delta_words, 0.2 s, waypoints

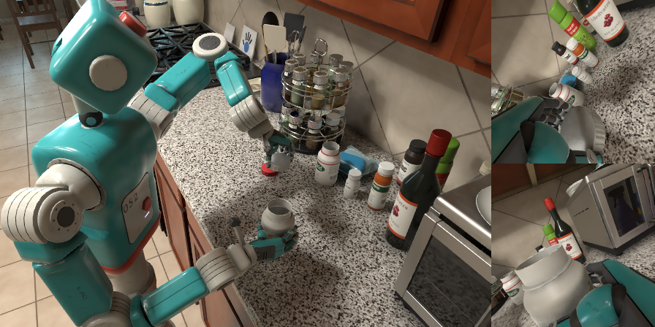R 64 548 507, 26 17 95, 96 0 -27, 61, tips 10 -5 82, 13 66 83, 3 65 83, -8 65 81, -19 61 71. L 78 513 680, -1 100 0, -89 -1 -45, 47, tips 10 -3 82, 14 -60 83, 3 -61 83, -8 -57 80, -18 -55 72. Camera 674, 0 61 79, 100 0 0

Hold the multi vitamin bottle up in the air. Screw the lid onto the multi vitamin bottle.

R left 4 away 5 ccw 2 close 15t500532500i500486502m500487499r501492501l500499500 L left 6 up 28 near 37 ccw 13 close 15t501467492i498519498m501511499r502506500
